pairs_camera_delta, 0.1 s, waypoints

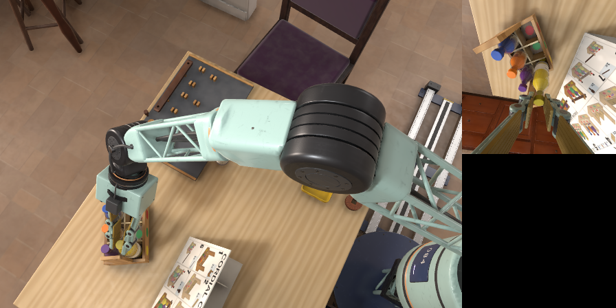R -295 237 1034, -24 77 59, 90 40 -16, 23. Base. Camera 1276, 0 -33 -94

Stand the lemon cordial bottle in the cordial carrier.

position x=-2 y=+6 z=+19 rotation rx=-0.1 ry=-0.1 rz=+0.6 grip=-9 | base forward=+0 left=+0 turn_left=+0.0
